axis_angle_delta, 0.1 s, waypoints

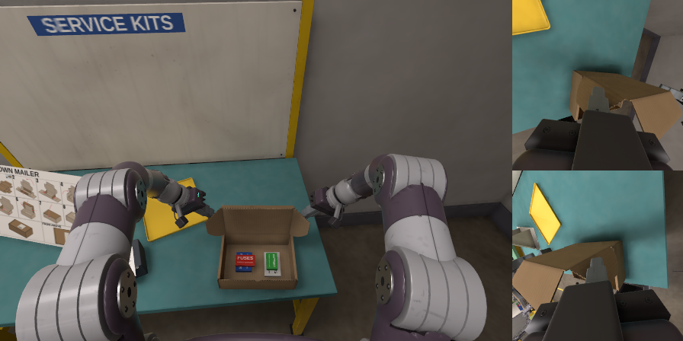R 520 -153 210, 16 55 -82, 2 -84 -55, 0. L 517 164 210, 18 -54 -82, 2 -83 55, 0. Base. Camera 25 2 893, 71 1 -70, 2 -100 0

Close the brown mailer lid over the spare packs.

right position: -0.3 2.0 0.1; rotation: -0.79 -0.61 0.01 0.2; gripper: 0.0
left position: -0.3 -2.0 0.0; rotation: -0.51 -0.70 0.50 0.3
base: 0.0 0.0 0.0
